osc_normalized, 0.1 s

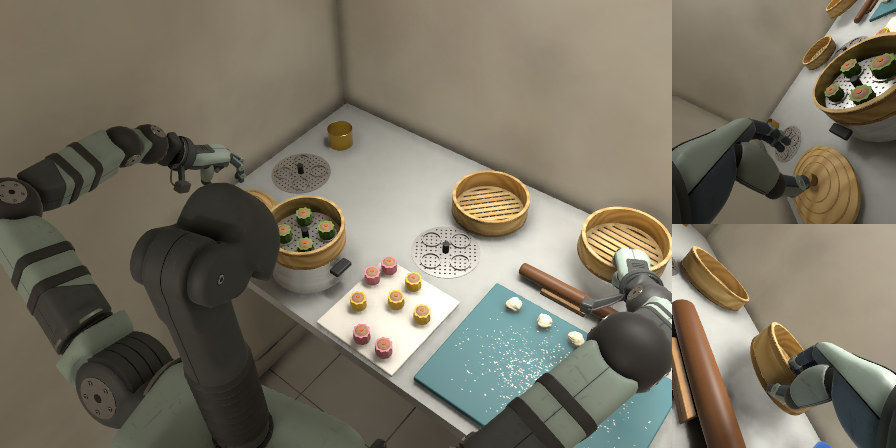R 698 -339 69, 39 10 -92, 89 22 40, 2, tips 13 31 105, 17 46 105, 4 45 105, -10 44 103. L 551 400 161, 12 -6 -99, -90 42 -13, 44, tips 12 -11 104, 20 -68 105, 5 -68 105, -8 -34 55. Base. Camera -178 -291 1022, 60 36 -72, 46 -89 -7

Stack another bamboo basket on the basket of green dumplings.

[-0.042, 0.123, 0.056, -0.001, 0.008, 0.076, 1.00, 0.000, 0.000, 0.000, 0.000, 0.000, 0.000, 0.000, 0.000, 0.000, 0.000, 0.000, 0.000, 0.000, 0.000, 0.000, 0.000, 0.000, 0.000, -0.09, 0.000, 0.000, 0.000, 0.000, 0.000, 0.000, 0.000, 0.000, 0.000, 0.000, 0.000, 0.000, 0.000, 0.000, 0.000]
